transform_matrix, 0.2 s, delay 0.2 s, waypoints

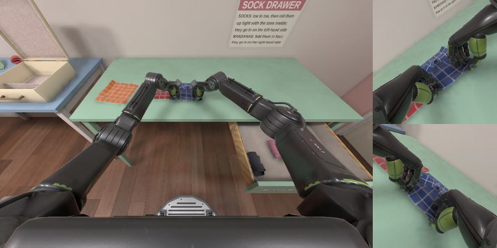R 688 -55 200, 4 21 -98, 96 28 9, 13, tips 15 29 124, 21 67 125, 4 48 125, -13 48 122, -27 50 109. L 689 57 201, 4 -20 -98, -96 28 -9, 0, tips 14 -44 122, 19 -56 125, 4 -55 124, -13 -52 122, -28 -54 109. Base. Head 0 52. Camera 99 0 694, 61 0 -79, 0 -100 0
right matrix: -0.291 0.956 0.037 0.688 0.938 0.278 0.205 -0.055 0.186 0.094 -0.978 0.200; gripper: 0.013; thumb: 0.015 0.029 0.124; index: 0.021 0.067 0.125; middle: 0.004 0.048 0.125; ring: -0.013 0.048 0.122; little: -0.027 0.050 0.109
left matrix: -0.290 -0.956 0.037 0.689 -0.939 0.276 -0.205 0.057 0.186 -0.094 -0.978 0.201; gripper: 0.000; thumb: 0.014 -0.044 0.122; index: 0.019 -0.056 0.125; middle: 0.004 -0.055 0.124; ring: -0.013 -0.052 0.122; little: -0.028 -0.054 0.109
base: 0.000 0.000 0.000
head: 0.000 0.907

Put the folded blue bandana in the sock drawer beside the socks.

right matrix: -0.288 0.957 0.036 0.688 0.939 0.275 0.206 -0.055 0.187 0.093 -0.978 0.197; gripper: 0.000; thumb: 0.019 0.064 0.110; index: 0.020 0.050 0.119; middle: 0.005 0.041 0.120; ring: -0.013 0.052 0.122; little: -0.027 0.054 0.109
left matrix: -0.290 -0.956 0.038 0.688 -0.938 0.276 -0.209 0.058 0.189 -0.096 -0.977 0.198; thumb: 0.019 -0.070 0.108; index: 0.020 -0.037 0.117; middle: 0.004 -0.047 0.121; ring: -0.013 -0.051 0.122; little: -0.027 -0.054 0.109
